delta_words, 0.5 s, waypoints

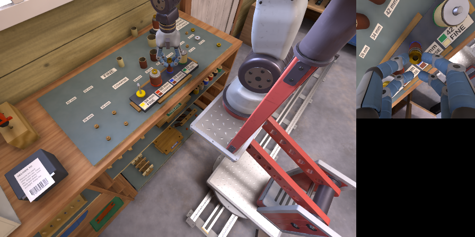R -35 508 576, 0 100 0, 100 0 1, 18, tips 18 -17 147, 18 17 147, -18 12 145, -18 -11 145. Base. Camera 1444, 1 87 49, 100 -1 0

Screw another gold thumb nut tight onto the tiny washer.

R left 8 away 1 cw 24 close 16t500507497i500491497m500497499r500503499 B500500500
